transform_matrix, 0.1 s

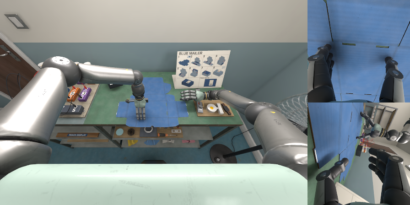R 610 -221 72, 3 99 -15, -29 15 94, 51, tips 0 -35 145, 23 33 146, 0 33 146, -23 33 146. L 536 88 17, -1 -1 -100, 100 0 -1, 126, tips 0 78 144, 23 -74 146, 0 -74 147, -23 -74 147. Base. Head 0 54. Camera 127 -2 683, 58 0 -81, 0 -100 0
right matrix: -0.956 -0.293 0.028 0.610 -0.018 0.150 0.988 -0.221 -0.294 0.944 -0.149 0.072; gripper: 0.051; thumb: 0.000 -0.035 0.145; index: 0.023 0.033 0.146; middle: 0.000 0.033 0.146; ring: -0.023 0.033 0.146
left matrix: -0.001 1.000 -0.009 0.536 1.000 0.001 -0.006 0.088 -0.006 -0.009 -1.000 0.017; gripper: 0.126; thumb: 0.000 0.078 0.144; index: 0.023 -0.074 0.146; middle: 0.000 -0.074 0.147; ring: -0.023 -0.074 0.147
base: 0.000 0.000 0.000
head: -0.001 0.949

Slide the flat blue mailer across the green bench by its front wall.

right matrix: -0.956 -0.293 0.027 0.610 -0.018 0.151 0.988 -0.221 -0.293 0.944 -0.149 0.072; gripper: 0.050; thumb: 0.000 -0.036 0.145
left matrix: 0.004 1.000 -0.003 0.501 1.000 -0.004 -0.004 0.089 -0.004 -0.002 -1.000 0.006; gripper: 0.119; thumb: 0.000 0.073 0.146; index: 0.023 -0.074 0.147
